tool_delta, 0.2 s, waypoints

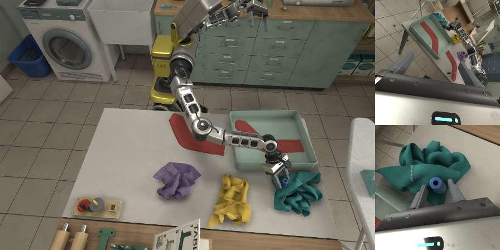R 424 980 421, 41 77 -50, -77 0 -64, 50. L 363 632 1108, 10 57 -81, -81 -43 -40, 110. Base. Camera 1835, -1 80 60, 100 1 0

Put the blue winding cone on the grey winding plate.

R500500500500500500460 L500500500 B500500500
